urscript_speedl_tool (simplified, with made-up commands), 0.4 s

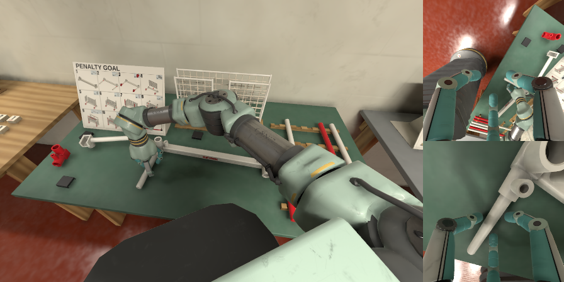R -240 586 391, 0 100 -1, 98 0 -21, 46, tips 0 -30 146, 27 15 147, -27 15 147. L -445 227 150, 1 100 0, -75 1 66, 52, tips 0 34 147, 29 -17 147, -29 -17 147. Base. Head -22 48. Camera 610, 0 74 67, 100 0 0

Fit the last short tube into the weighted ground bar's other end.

right: speedl(in_tool([0.000, -0.001, -0.031, 0.00, 0.00, 0.00]), a=5)
right: rq_move(175)
right: set_thumb([0.000, 0.000, 0.000])
right: set_index([-0.008, -0.003, 0.000])
right: set_middle([0.007, -0.003, 0.000])
left: speedl(in_tool([0.000, 0.000, 0.000, 0.00, 0.00, 0.00]), a=5)
left: rq_move(161)
left: set_thumb([0.000, 0.000, 0.000])
left: set_index([0.000, 0.000, 0.000])
left: set_middle([0.000, 0.000, 0.000])
set_base([0.000, 0.000, 0.000])
set_head([0.00, 0.00])
